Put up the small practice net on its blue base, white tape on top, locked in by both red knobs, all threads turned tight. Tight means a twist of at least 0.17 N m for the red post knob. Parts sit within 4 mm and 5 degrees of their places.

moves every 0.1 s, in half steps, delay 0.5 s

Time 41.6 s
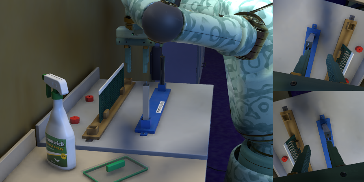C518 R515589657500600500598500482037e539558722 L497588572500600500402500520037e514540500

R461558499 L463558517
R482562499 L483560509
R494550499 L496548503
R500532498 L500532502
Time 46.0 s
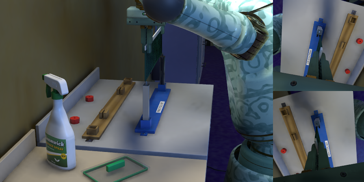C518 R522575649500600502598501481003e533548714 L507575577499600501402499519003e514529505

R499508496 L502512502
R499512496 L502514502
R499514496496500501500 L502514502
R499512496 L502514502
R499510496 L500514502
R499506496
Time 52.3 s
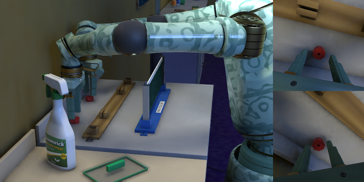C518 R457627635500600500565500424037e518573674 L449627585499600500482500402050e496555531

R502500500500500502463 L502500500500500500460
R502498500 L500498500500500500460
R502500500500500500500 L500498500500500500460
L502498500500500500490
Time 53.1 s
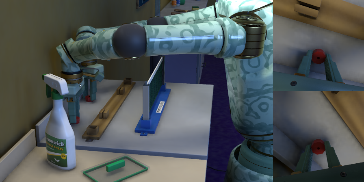C518 R456632635500600500578500437028e519574673 L448631584499600500485500401028e496557532

R520446506500450500500 L504480499
R530452508500428500500 L506474499500498500500
R536464509500412500500 L508468498500496500500
R539470511500404500500 L516464497500492500500
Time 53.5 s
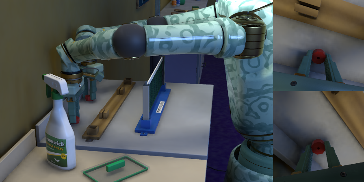C518 R457630635500600500579500438028e518574673 L448631584500600500485500401028e496557532

R539472511500402498500 L523462493500488500500
R539474513500402498500 L531462490500484500500
R539474513500404500500 L537464489500480500500
R539474511500404500500 L540466488500478498500
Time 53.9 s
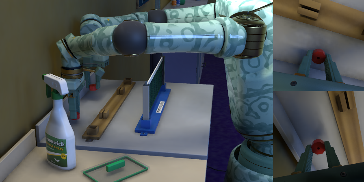C518 R461621637499600500597501476028e518568681 L449626584499600500486500401028e496555531

R541474510500402498500 L542466488500476498500
R539472511500402498500 L544466487500476498500
R539472511500404500500 L542466488500478500500
R539474511500404500500e516478531 L542466488500478500500
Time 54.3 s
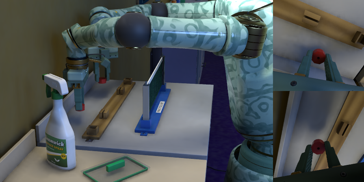C518 R470615640500600500588500547028e520562691 L454619583499600500496500400028e498549526

R539474511500402500500 L542468488500476498500
R539474511500402500500 L542468488498476498500
R541474510500402500500 L542466488498478498500
R541474512500404500500 L542466488500478500500
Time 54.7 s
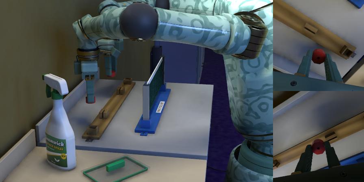C518 R478610642500600500534500594028e523556698 L463612580499600501514501401028e501543520

R539474513500404500500 L542468488500478500500
R539474511500404500500 L542468488500476498500
R539472511500402500500 L542468488500476498500
R539474511502402500500 L544468487500478498500
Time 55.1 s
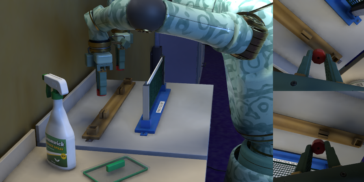C518 R486605645500600500463500593028e527550705 L472605577499600500531500405028e505537514

R539474511502402500500 L544468487500478500500
R539474511500404500500 L544470487500478500500
R541474510500404500500 L544472487500478498500e523488479
R541476512502402500500 L544474487498478498500e522490477
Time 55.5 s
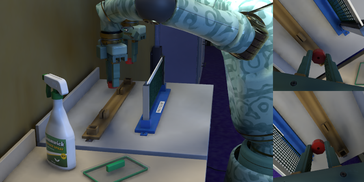C518 R495600648499600499411500545028e531543710 L481598575499600500548501412028e510531510

R541478512502402500500 L544478487500478500500
R543482512502404500500 L540484488500480500500
R543482512500404500500 L537490489500482498500
R543484514500402500500 L533498492500486498500
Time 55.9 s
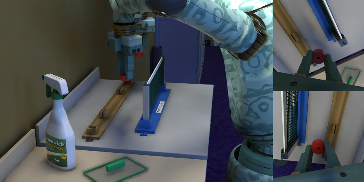C518 R503594650499600499404499474028e536537715 L491592572499600501562501421028e516526505

R545490514502402500500 L527504493500490500500e506508489
R545496514502406500500 L517510495500494500500e500516488
R541504512502414500500 L511512496500496500500e495518495
R528512509500442500500 L506510499
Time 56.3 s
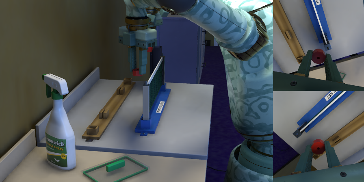C518 R512590653499600500446499416028e542533719 L500588569499600501573501432028e521523501

R515516503500470500500 L502506500
R506512501
L500500500
hold
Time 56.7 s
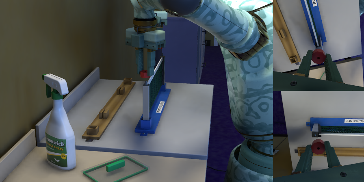C518 R522588656500600499514500401028e548530724 L505589568499600501578501437028e523524498

hold
R500500500500488500500 L502502500500490500500
R500504500502476500500 L502504498498482500500
R502506502502472500500 L502508498498484500500
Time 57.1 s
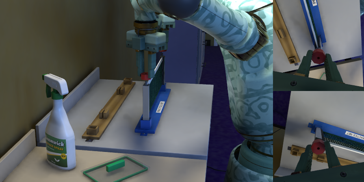C518 R524591657500600499534500406028e550531726 L505591568499600501578501438028e522526497

R502508502500474500500 L502510500500488500500
R502512500500484500500 L502512500
R502514500 L500512500
R502514500 L500512500500498502500
R500512500 L502510500
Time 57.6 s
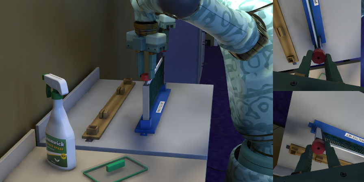C518 R524592657500600500542500409028e550531725 L505591568499600500582501443028e522526498

R500508500 L502506500500500500500
R500502500
hold
hold
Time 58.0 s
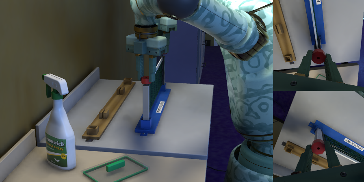C518 R525594657500600500553500415028e549532725 L505594568499600500585501448028e522527498

R500502500500528500500 L502504498500528500500
R500502500500558500500 L502504498500558500500
R500502500500584500500 L502504498500584500500
R500502500500602500500 L500504498498602500500
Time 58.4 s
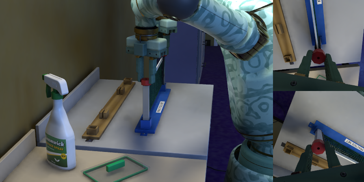C518 R525596658500600500553500415028e549533725 L505595568498600500586501448028e521527498

R500502502500610500500 L500504498498610500500
R502502502500612500500 L500504498498612500500
R502502500500612500500 L500504498498612502500
R502502500500612500500 L500504498498612502500
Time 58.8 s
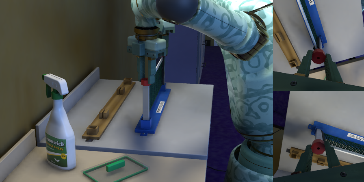C518 R525596658500600500528500404028e549534726 L505595568499600501568501426028e521529497

R502502500500612500500 L499504496498612502500
R502502500500612500500 L499504496500612502500
R502502500500612498500e499510504 L499504496500612502500
R502502500500612498500 L498504498498612502500
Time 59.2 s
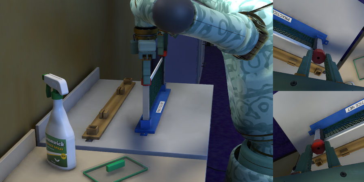C518 R525596658500600500450500414028e548537726 L505595568499600500493500400028e519534496

R502502500500614500500 L498504498498612502500
R502502500500612500500 L498504498498612502500
R502502500498612498500 L500504498498612502500
R502502500498612498500 L500504498500612502500
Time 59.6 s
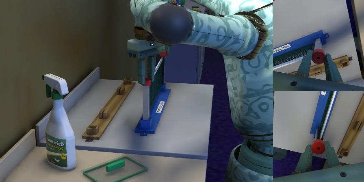C518 R525596658500600500402500478028e547540726 L505595568499600501422500437028e518540495

R502502500500612500500 L498504498500612502500
R502502498500612500500 L498504498500610502500
R502502500500612498500 L500504498498610502500
R500502500500612498500 L500504498498612502500
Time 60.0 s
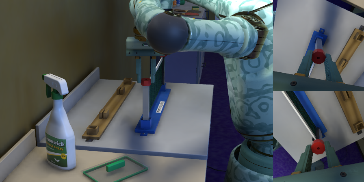C518 R525596658500600500418500557028e546542727 L505595568500600500401500515028e516545495

R500502500500612500500 L500504498498612502500
R502502500500612500500 L500504498498612502500
R502502500500612500500 L500504498498612500500
R500502500500614500500 L500502498498614500500
